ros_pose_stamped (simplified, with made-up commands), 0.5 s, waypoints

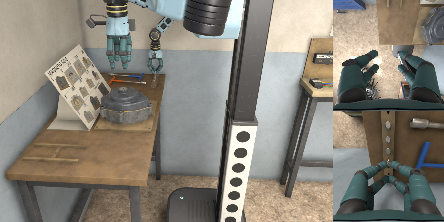R 322 -520 892, 0 0 -100, 100 0 0, 6, tips 19 -10 131, 19 12 131, -19 7 130, -19 -6 130. L 344 319 1234, 0 -1 -100, 0 -100 1, 44, tips 19 31 131, 19 -30 131, -19 -31 131, -19 30 131. Base. Camera 155 1162 1520, 5 -88 -47, -100 -6 0
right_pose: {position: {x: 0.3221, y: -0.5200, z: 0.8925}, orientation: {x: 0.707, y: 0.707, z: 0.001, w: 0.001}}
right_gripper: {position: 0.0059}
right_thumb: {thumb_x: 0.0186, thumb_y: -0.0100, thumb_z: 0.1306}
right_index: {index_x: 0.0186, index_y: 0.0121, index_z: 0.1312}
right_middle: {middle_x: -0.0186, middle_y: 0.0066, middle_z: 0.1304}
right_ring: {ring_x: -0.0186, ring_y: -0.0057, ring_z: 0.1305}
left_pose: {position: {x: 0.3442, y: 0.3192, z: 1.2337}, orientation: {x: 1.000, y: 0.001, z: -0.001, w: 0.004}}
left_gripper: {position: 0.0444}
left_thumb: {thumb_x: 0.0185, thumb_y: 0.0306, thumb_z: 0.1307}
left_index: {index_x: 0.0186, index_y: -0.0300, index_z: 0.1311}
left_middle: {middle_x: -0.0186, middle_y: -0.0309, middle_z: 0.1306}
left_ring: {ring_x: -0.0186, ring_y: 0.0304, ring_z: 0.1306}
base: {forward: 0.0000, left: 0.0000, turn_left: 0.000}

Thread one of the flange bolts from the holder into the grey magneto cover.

right_pose: {position: {x: 0.3347, y: -0.4360, z: 0.9591}, orientation: {x: 0.538, y: 0.843, z: 0.001, w: 0.001}}
right_gripper: {position: 0.0000}
right_thumb: {thumb_x: 0.0186, thumb_y: -0.0045, thumb_z: 0.1284}
right_index: {index_x: 0.0186, index_y: 0.0028, index_z: 0.1275}
right_middle: {middle_x: -0.0186, middle_y: 0.0004, middle_z: 0.1276}
right_ring: {ring_x: -0.0186, ring_y: 0.0002, ring_z: 0.1277}
left_pose: {position: {x: 0.3443, y: 0.3188, z: 1.2337}, orientation: {x: 1.000, y: 0.001, z: -0.001, w: 0.004}}
left_gripper: {position: 0.0446}
left_thumb: {thumb_x: 0.0185, thumb_y: 0.0305, thumb_z: 0.1307}
left_index: {index_x: 0.0186, index_y: -0.0297, index_z: 0.1307}
left_middle: {middle_x: -0.0186, middle_y: -0.0306, middle_z: 0.1305}
left_ring: {ring_x: -0.0186, ring_y: 0.0301, ring_z: 0.1306}
base: {forward: 0.0001, left: 0.0000, turn_left: 0.000}
